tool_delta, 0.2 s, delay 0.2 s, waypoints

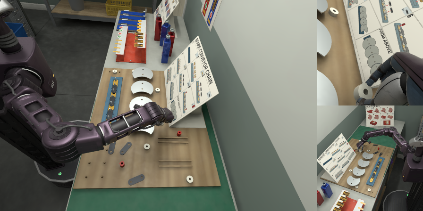R 78 622 394, 0 100 0, 67 0 75, 13, tips 13 22 104, 13 56 105, 6 38 54, -8 34 49, -18 34 44. Base. Camera 1527, 8 78 61, 99 -11 0

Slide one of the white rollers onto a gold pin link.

R558474478500500470487t501507498i501492498m500500500r500501499l500500500 B500500500
